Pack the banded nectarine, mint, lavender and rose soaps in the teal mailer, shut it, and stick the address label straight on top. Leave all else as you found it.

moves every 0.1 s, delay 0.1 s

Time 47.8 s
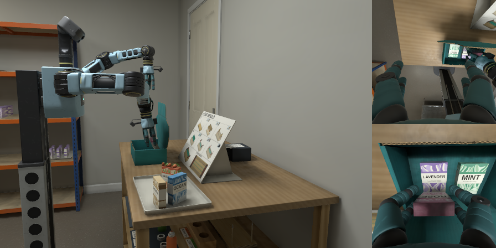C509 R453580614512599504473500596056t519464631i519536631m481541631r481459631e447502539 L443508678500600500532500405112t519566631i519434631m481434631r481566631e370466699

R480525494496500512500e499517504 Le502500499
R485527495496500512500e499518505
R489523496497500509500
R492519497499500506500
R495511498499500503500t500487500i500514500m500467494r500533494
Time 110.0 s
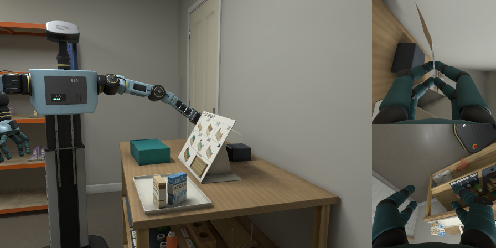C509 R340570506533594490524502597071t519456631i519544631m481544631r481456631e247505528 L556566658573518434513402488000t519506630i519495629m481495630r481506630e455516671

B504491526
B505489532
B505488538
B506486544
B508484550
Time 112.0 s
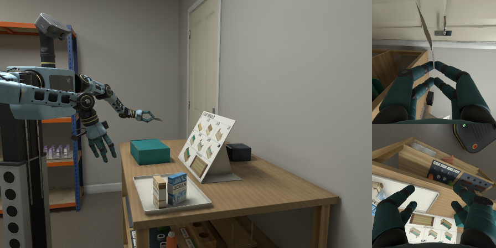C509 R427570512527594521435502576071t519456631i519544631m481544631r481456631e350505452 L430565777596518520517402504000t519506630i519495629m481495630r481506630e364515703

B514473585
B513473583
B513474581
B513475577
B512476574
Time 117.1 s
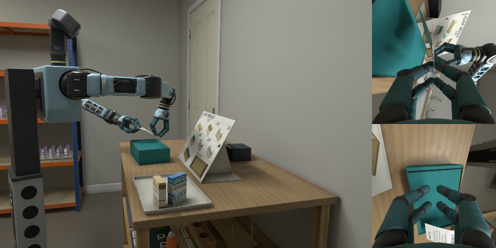C509 R464567613476597491409475466011t519485631i519513630m481513630r481487630e464506542 L433564634582520446524403501000t519506630i519495629m481495630r481506630e320518674

R498500507 L510506476
L505503486500501501500
hold
hold
hold
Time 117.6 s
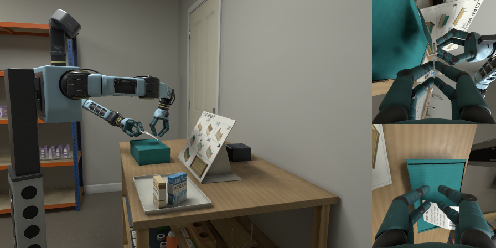C509 R463568617477597491410475465014t519485631i519515631m481515631r481485631e462506546 L438566624579523444528404500000t519506630i519495629m481495630r481506630e327521673

hold
hold
R500500498 L499500499
R501500498 L499501499
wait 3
R494502506 L502502497495501500500
R489505514e490500518 L504506494491501501500
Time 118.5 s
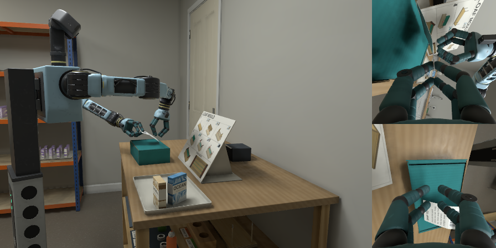C509 R464568617477597491410475465014t519485631i519515631m481515631r481485631e462506546 L438567624579523444528404500000t519506630i519495629m481495630r481506630e327522673

R485507521500499499500 L503510494490500504500
R485508523 L500512496492499508500
R484509523 L496512497494500513500
R484512521 L495511497493500518500i501518490
R485515516 L497510497493500521500
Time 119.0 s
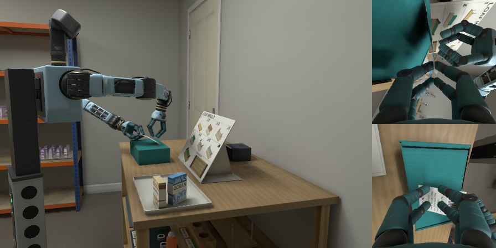C509 R458571625478597491410476464014t519485631i519515631m481515631r481485631e456507555 L439571622577522441536407512000t519506630i519495629m481495630r481506630e330523673

R488519510 L499509498493500521500
R492519504 L500506499495500516500i501518490
R495517500 L500504500497500510500i501518490
R497513499 Li501518490
R498510498 Lt500491495i501514492m500515492r500485492
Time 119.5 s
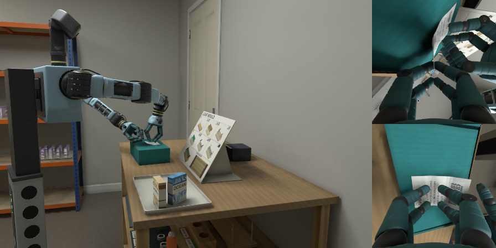C509 R454579630478597491410476464014t519485631i519515631m481515631r481485631e451512561 L438575622570535438558421520000t519506630i519495629m481495630r481506630e337514674

R498506498 Lt500497499i500505498m500505498r500495498
Lt500501500i500499500m500499500r500501500
Lt500503500i500497500m500497500r500503500
Rr500498501 Lt500505500i500495500m500495500r500505500
Rt500498501 Lt500507500i500492500m500493500r500506500
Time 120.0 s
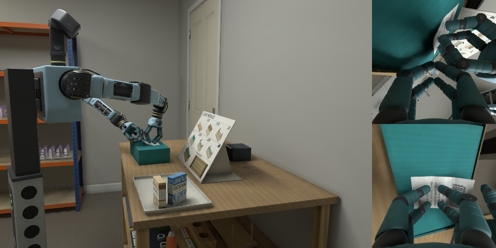C509 R454581630478597491410477464013t519486630i519515631m481515631r481486630e451513561 L438575622569536438559422520000t519508630i519494630m481493630r481508630e338514674

Lt500508501i500491501r500506501
Rr500497501 Lt500507502i500491502m500495501
Rt500497502 Lt500507502i500493502
Rm500502501r500496502 Li500494501
Rt500496502 Lt500506501i500496501r500501500
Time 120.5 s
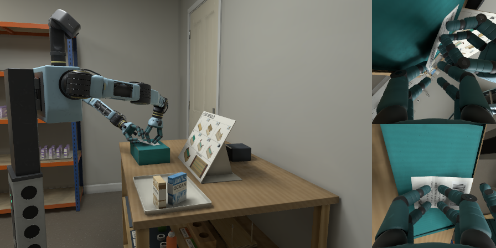C509 R454581630478597491410476465012t519487630i519515631m481514631r481487630e451513561 L437575622570536438559422521013t519514631i519484631m481486631r481514631e337514675

Rm500503501r500496502
Rr500495502
Rt500495501 Li500499501
Rm500503500 L500498498
L496498496i500500501
Rm500504500r500495501 L490498494i500501500e497495501
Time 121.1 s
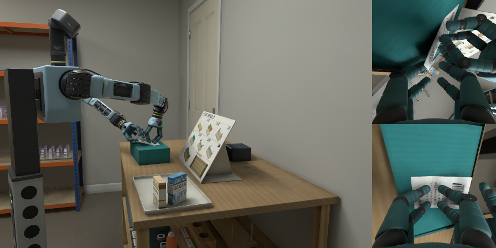C509 R454581630477597491410476465013t519486631i519515631m481514631r481486631e451513561 L437575622570536438559422521018t518516631i519482632m481485631r481515631e337514675

Rt500495502r500494502 L484498492e490494502
Rm500502500r500493502 L480497491t500500501i500500499
Rm500499500r500492502 L479490490499502500500t500497500i500500499
Rt500493502m500498500 L480483488498504499500t500496499i500500499
R501499498t500492502r500492502 L482481487498505498500
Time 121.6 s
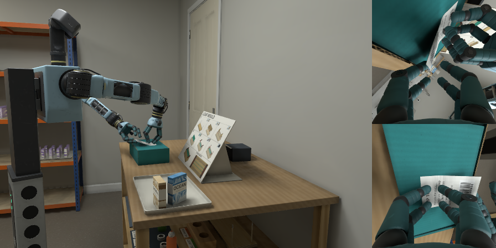C509 R453581630478597491410476464012t519487630i519515631m481517631r481487630e451513561 L432574620570536438559422521018t518519632i519484631m481485631r481515631e333513675

R498496497t500494502 L484484485498507498500
R487496493m500499500 L485486485497508497500t500499500
R475499488r500497501 L484487484497508497500i500501500
R476503488t499500500r500503499 L482486484497508497500
R485506492t500501500r500505499e504501494 L481486483497508496500
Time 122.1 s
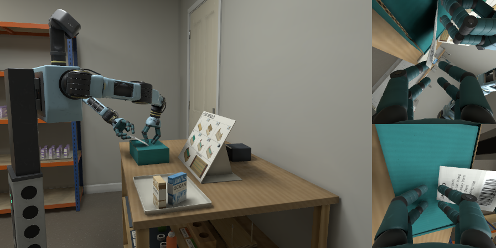C509 R450580629478597491410476464018t519480633i519515631m481515631r481480632e453512558 L424567614564531430558420518015t518515631i519484631m481485631r481515631e328509676

R494507496t500502499e499501501 L482487485497508496500
R498505498t500502499 L484488487497508497500
R499501499t500502500 L486489490497507497500
R496497497t500501500i500499500m500498499r500502499 L488491491497506498500
R480497491t500504499i500494498m500493498r500507498 L491494493498504498500i500500501
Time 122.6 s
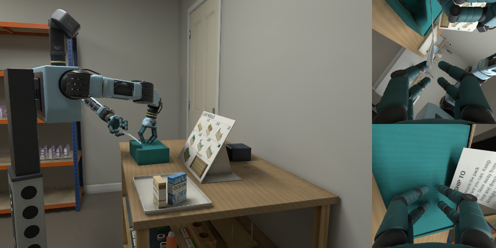C509 R446581627479597491409477464015t518483631i519515631m481515631r481485631e454512557 L417561608557525422555418515014t518515631i519485631m481485631r481515631e324508676

R466498486t500501500i500500501m500501500r500500501 L494496494499503499500
R469503487i500501501m500502501r500499501 L496497496
R483506492i500503501r500497501 L498498497
R496506497
hold
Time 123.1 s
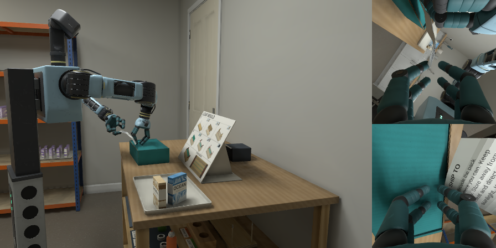C509 R437581624478597491410477464013t518485631i519514631m481515631r481486631e457512554 L414559606554522419555417514014t518515631i519485632m481485631r481515631e323508675

Rr500498500 Li500500499
R499503498 L500500499
Rr500497501
Rt500498501r500497501
R499501498t500496501i500502500m500502500r500494501 Lt500502500i500498500m500498500r500502500
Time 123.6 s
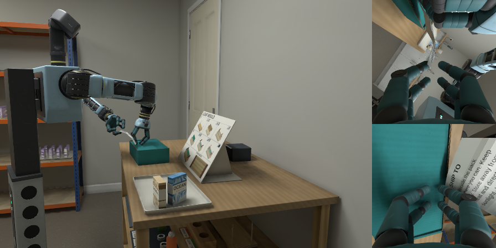C509 R437582624478597491410477464013t518486631i519515631m481515631r481487630e457512554 L414559606554522419555417514014t518515631i519485631m481485631r481515631e323508675

R500489496t500495501r500493501 L499498502i500497500
R501475492t500491501i500505500m500505500r500490501e507487491 L497496506t500504500i500494500m500495500r500505500
R504464479t500494500r500494500e515479480 L496494509
R505463465t500496500i500506500m500506500r500496500 L495493510t500505500i500493500m500495500r500505500
R507467452 L495493509i500494500
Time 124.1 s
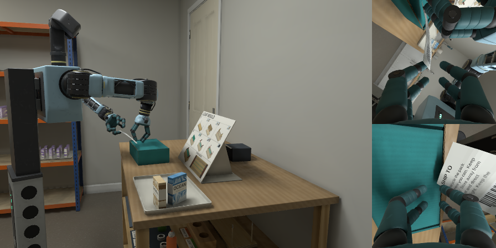C509 R437575621478597491410477464024t518478632i519519631m481519631r481478631e459508551 L413558608554522419555417514022t518519631i519480631m481482631r481519631e322507675

R508471446t500496500i500506500m500506500r500496500 L495493509t500505500i500493500m500495500r500505500
R508474443 L496493509
R508476444t500496500i500505500m500505500r500496500e513486449 L496494510t500503500i500495500m500496500r500504500
R506479452e509489454 L496494509
R505483461t500498500r500498500e505492465 L497496507e493502499
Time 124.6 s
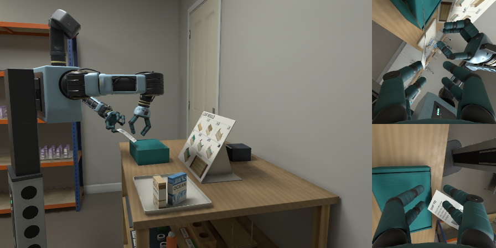C509 R441562599478597492409477464035t518474631i519526631m481526632r481474631e469501529 L411555613554522419555418514036t518525631i519472631m481476631r481524631e317505675

R503489474 L497497504t500501500
R502494485i500501500 Li500501500
R501497493 L499499501
Li500502500
Li500502500
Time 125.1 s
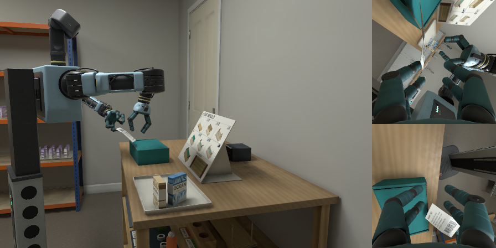C509 R442557588478597492410476464040t518472631i519528631m481528632r481472631e470499518 L410554615554522419555418514039t518526631i519471631m481474631r481526631e315505674

Li500502500
Li500502500
Li500502500
Li500502500
hold
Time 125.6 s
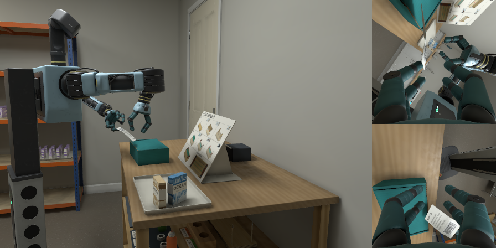C509 R442557588478597491410476464040t518472631i519528631m481528632r481472631e470499518 L410554615554522419555418514036t518526631i519473631m481474631r481526631e315505674

hold
hold
R503502504t500501500i500499500m500499500r500501500 L504501500501498498500t500495500m500506500r500495500
R507504509m500498500 L508502501503496496500
R510505512500500501500t500505499i500493499m500493499r500507499 L512503502504495495500t500495500i500499500m500506500r500495500
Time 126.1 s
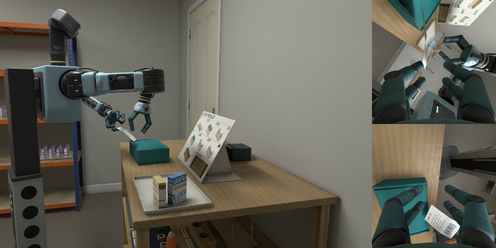C509 R443558589478597491410476464039t518472631i519528631m481528632r481473631e470499518 L411554615556522420553417514033t518524631i519475631m481477631r481524631e315506674

R511505513t500503500i500497500m500497500r500503500 L513504502504494494500t500495500m500506500r500495500
R511505514500501501500t500504499i500495499m500494499r500506499 L514504503504494494500t500495500m500506500r500495500
R511506515t500502500i500498500m500499500r500501500 L514504502504494493500t500495500m500506500r500495500
R513506516t500503499i500495499m500494499r500505499 L515504503504494493500t500495500m500506500r500495500
R515507518500500501500t500503500i500497500m500498500r500502500 L517505503504493492500t500495500m500506500r500495500
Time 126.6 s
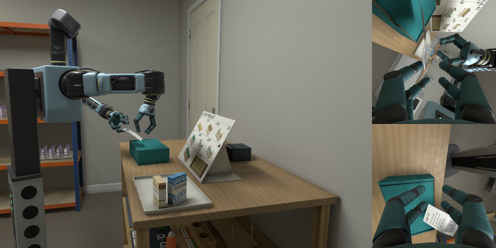C509 R448560596476597491410474465029t518477631i519523631m481522631r481478631e469501524 L418556617564521426544411513026t518516631i519474631m481485631r481517631e317508675

R518508522i500497499m500496499r500504499 L521508504505492492500t500495500m500506500r500495500
R520510526500500501500t500503501i500497501m500498501r500503501e494504528 L524510505506492492500t500495500m500506500r500495500
R521510528500500501500t500501500i500499500m500498500r500501500e492503532 L526511506505492492500t500495500m500506500r500495500
R522511528t500504499i500494499m500493498r500506499 L526512506505493492500t500495500m500505500r500495500
R521510527500500501500t500501500i500499500m500499500r500501500 L526512506504493493500t500495500r500495500
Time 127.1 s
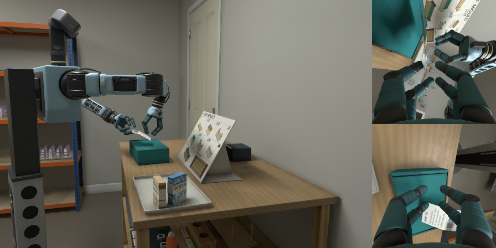C509 R456564607474596489411472465022t518481631i519519631m481518631r481482631e467503535 L428560620574518435532406510019t518509631i519474631m481493631r481510631e321515674

R520509524t500504499i500495498m500495498r500505498 L523511505504494494500t500498500
R514507518500501500500t500503501i500499501m500500501r500501501 L518508503503495496500t500498498i500506499m500506497r500495497
R509504510t500502500i500497500m500497500r500503500 L511505501502497497500t500495497i500511498m500511494r500490495
R504501504i500500501m500501501r500500501 Lt500493496i500515496m500516492r500486493
R501500500t500503499i500496499m500496499r500504499 L501500499m500515492
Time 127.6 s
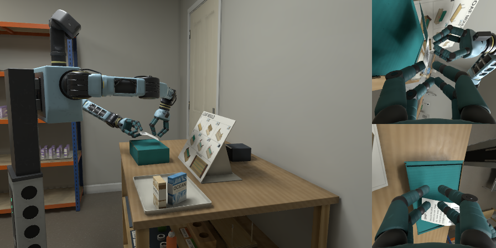C509 R463568616472595489411470466014t518485631i519515630m481514630r481486630e462506547 L437564622579515441525403508006t518503629i519480630m481496631r481507631e326523673

Rt500499501i500501501m500501501r500499501 Lt500495498i500508497m500515492r500486493
Rt500502499i500497499m500496499r500504499 Lm500516493r500485493
Rt500499501i500502501m500502501r500498501 Lm500516492
R499500500 L500500499500499501500
R494502508 L501502497499497508500i500505499r500484493
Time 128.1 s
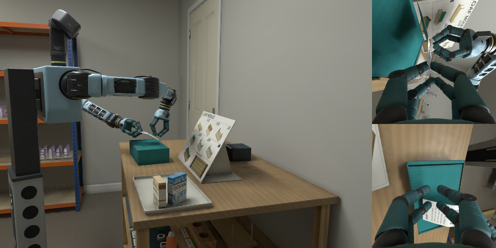C509 R463568616473596489411471466012t518485631i519514630m481513630r481487630e462506547 L437564622580515441524403508000t518499628i519486628m481496631r481507631e326524673

R489505517500500501500 L502505496499494514500t500497499
R485507522 L502508495499494516500
R485508523 L501512496499495514500t500496498i500506498
R485509523501499501500 L499515496497497514500t500496498m500517492
R485511522 L497517496495499516500
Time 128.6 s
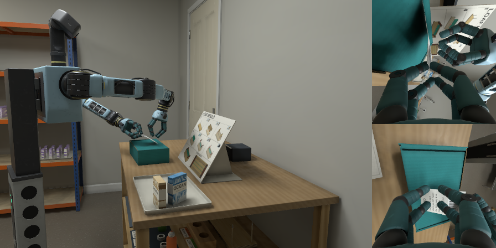C509 R459571624472595489411470466014t518485631i519515631m481514631r481485631e457508555 L438568621580529447541410512000t518499628i519486629m481496631r481507631e328520674

R486516517 L497516497494500517500
R488520511 L498513499495500515500m500517491r500483492
R492520504 L499508499497500511500
R495517500
R497513498 L499501499500500503500
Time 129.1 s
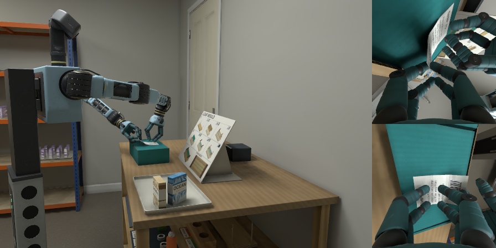C509 R454578630471595489412469465014t518485631i519515631m481514631r481485631e448513563 L437575621572541444559422519000t518499628i519486629m481497632r481507632e336512675

R498510498 Li500505498m500513493r500487494
R498506498 Lt500499499i500502499m500504498r500496498
R498505498 Lt500501500i500499500m500499500r500501500
Lt500503500i500497500m500497500r500503500
Rt500497501r500498501 Lt500505501i500495501m500495500r500505500
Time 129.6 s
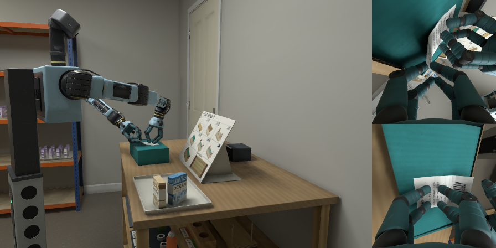C509 R453581631472595489411470465012t518487630i519515631m481514631r481487630e447515564 L436575621572542444560422519000t518500628i519485629m481495632r481509632e337511675

Rr500497501 Lt500512502i500489501m500489499r500506499
Rr500496501 Lt500512502i500487502m500491499
Rt500496502 Li500487502
Rt500495502r500495502 Lt500505501i500489502
Li500491501
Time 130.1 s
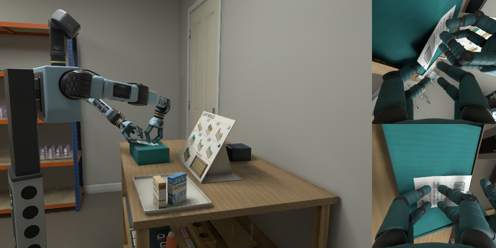C509 R453581631472595489411470465012t519487630i519515631m481514631r481487630e447515564 L437575621572542445560422519024t518513630i519473630m481485631r481515631e337511675

Rt500494502
Rr500494502 Li500496501
hold
Rt500493503r500493503 Li500499501
L499499497
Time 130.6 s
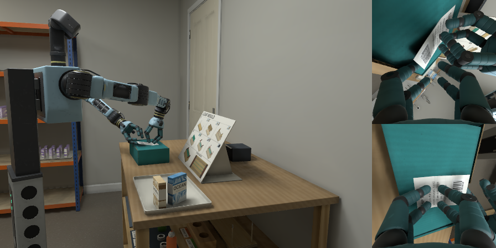C509 R453581631472595489411470465012t519487630i519515631m481514631r481487630e447515564 L437575621572542445560422519030t518514631i519468632m481485631r481515631e337511675

Rt500493503 L497499496i500501500
Rr500493502 L495498496
Rt500493502r500493502 L491497495i500500499
L489496495i500503500
Rt500492502r500493502 L489496495i500507500
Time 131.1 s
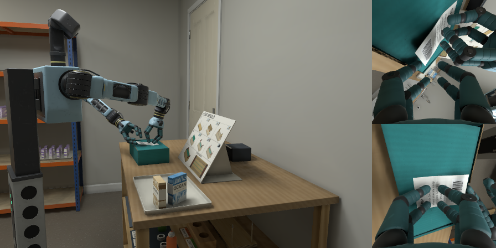C509 R453581631472595489411470465013t519486631i519515631m481514631r481486631e447515564 L434574620572542444560422519028t518514631i519470631m481485631r481515631e335511675

Rr500493502 L490496495i500510500
L493498497i500511500
Rt500492503r500493502 L496499498i500509500
hold
hold
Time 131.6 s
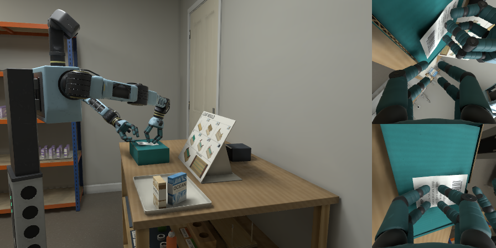C509 R453581631472595490411470465013t519485631i519515631m481514631r481485631e447515564 L431573618572542445560422519016t518514631i519482631m481485631r481515631e332510675

Rr500493502 L501500499
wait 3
L502500500
hold
hold
Rr500492502
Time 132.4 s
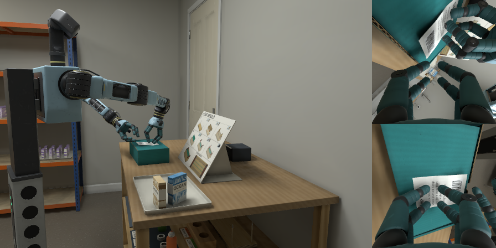C509 R453580631472595489411470465013t519485631i519515631m481514631r481485631e447515564 L431573619572542444560422519014t518514631i519484631m481485631r481515631e332510675

L500500499
hold
R500504498 L497496497499501500500
R500502498t499491502 L493488493499502499500
R498499497e503496498 L489483490498504498500
R493497496r500493502 L486483487498506497500e494487501
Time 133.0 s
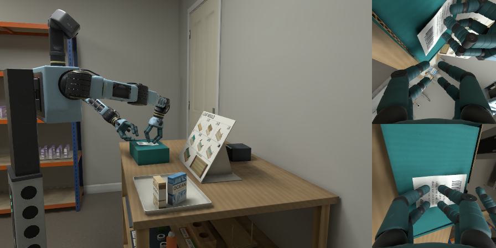C509 R453580630472595489411470465014t519484631i519515631m481514631r481484631e447515564 L430571617571541443560422519014t518514631i519484631m481485631r481515631e331509676

R485497493501500499500 L486486485498507497500e495490501
R473499490501500498500t500496501r500498501 L485487484498508497500e497493500
R471503488501500498500t500501500i500499500m500499500r500503499 L484487483497508496500e495496500
R479507491t501509497i500494498m500494498r500511496 L483486483497509496500e494496500
R490510494t500512496i500492497m500491497r500513495 L483486484497508496500e496495500
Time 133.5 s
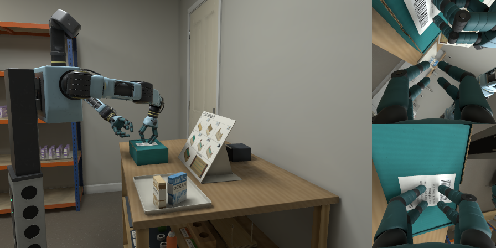C509 R445580628475596490410473465020t518478633i519515631m481514631r481480633e453512558 L423564611567535434558420516014t518514631i519484631m481485631r481515631e328505676

Rt500509497i500491497m500492497r500512496 L483487485497508497500
R499502498t500505498i500493497m500494497r500509497 L486489488497507497500
R499495498t500496502i500507502m500507502r500495502 L488491489498506497500
R489492495t500494503 L490492491498505498500
R473494488t500495503m500508503 L492494493499504498500
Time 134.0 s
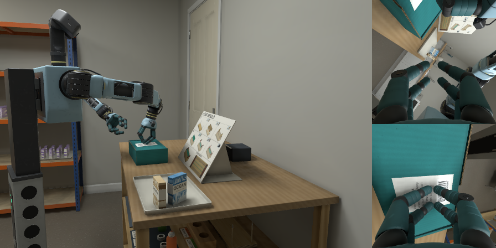C509 R444581627474596490411472465005t518488629i519509629m481509629r481490629e454513558 L417559606561529426555418513014t518514631i519484631m481485631r481515631e325503676

R468500486t500499501 L495496495
R477506489
R491508495500500500500
R498506498
hold
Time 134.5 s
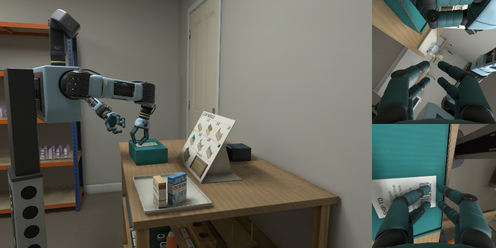C509 R435581624475596490410473465012t518486630i519515631m481515631r481486630e456513554 L415558604559528424554417512014t518514631i519484631m481485631r481515631e324503676

Rt500498501
Rt500497501r500498501
hold
Rr500498502
Rt500496502r500497502
L499500499
Rt500496502
Rr500496502
Rt500495502
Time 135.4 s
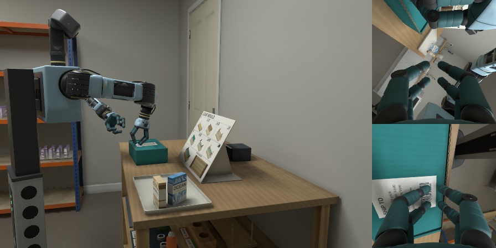C509 R435581624475596491410473465013t518486631i519515631m481515631r481486631e456513554 L415558604559528424554417512014t518514631i519484631m481485631r481515631e324503676

L500499499
hold
R499503498t500492502i500502501m500502500r500493502 Lt500503501i500498500m500498500r500502500
R500490496 L499498502
R501476492t500488501i500505500m500505500r500489501e507486492 L497496506t500505500i500496500m500496500r500504500
R504466479r500492500e515480480 L496494509e490497498
R505463465t500498499i500505500m500505500r500497499e521478468 L495493509500500500500t500505500i500495500m500495500r500505500e489498499
R507467452i500505500m500505500r500499499e524482456 L495493509e488499499
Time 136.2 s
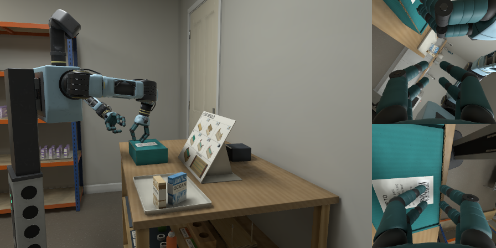C509 R435575622474596491410473465027t518475632i519519631m481519631r481477632e459509551 L414557606559528424554417512021t518519631i519481631m481481631r481518631e322502676

R507471446t500499499i500506500m500506500r500497499e522484451 L495493509t500504500i500495500m500495500r500505500e490498498
R508475443m500505500 L496494510t500503500e488498499
R508476444t500496500i500505500m500505500r500496500 L496494510t500503500i500497500m500496500r500504500e490500498
R507479452 L496495509
R505484461r500498500 L497496507t500502500i500498500
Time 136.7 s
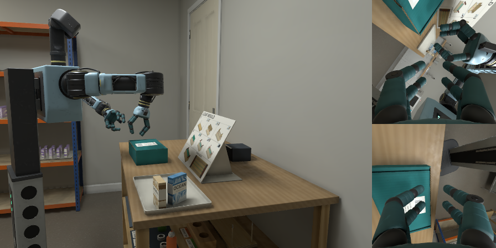C509 R439562600475596492410473465036t518474631i519526631m481526631r481474631e468501530 L412554611559528424554417512032t518524631i519476632m481476631r481524631e316501675

R503489474 L498497504
R502494484 L499498502e497502500
R501497493 Le497504500
hold
R499499499
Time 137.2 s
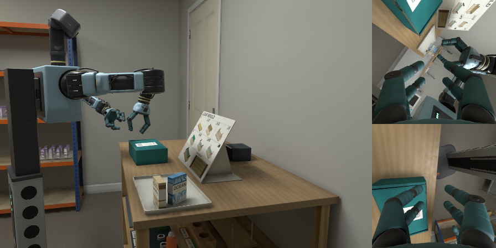C509 R441558588474596491410473465039t518472631i519528631m481528631r481472631e470500519 L411553613559528424555417512036t518526631i519474632m481474631r481526631e314502674

hold
hold
L499500499
hold
hold
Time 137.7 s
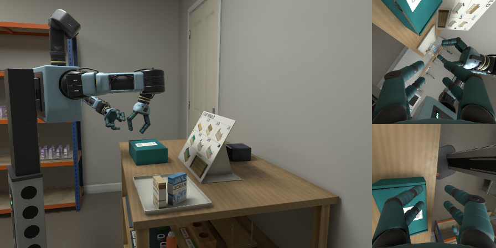C509 R440557588474596490411472465039t518472631i519528631m481528631r481472631e470500519 L411553613559528424554417512036t518526631i519474632m481474631r481526631e314502674

hold
hold
hold
hold
hold
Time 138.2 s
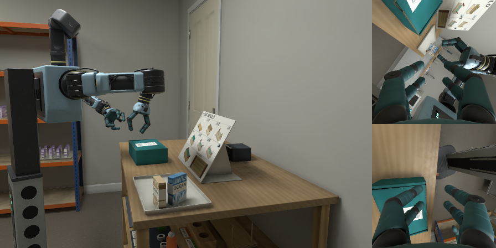C509 R440557588474596490411472465039t518472631i519528631m481528631r481472631e470500519 L411553613559528424554417512036t518526631i519474632m481474631r481526631e314502674

done
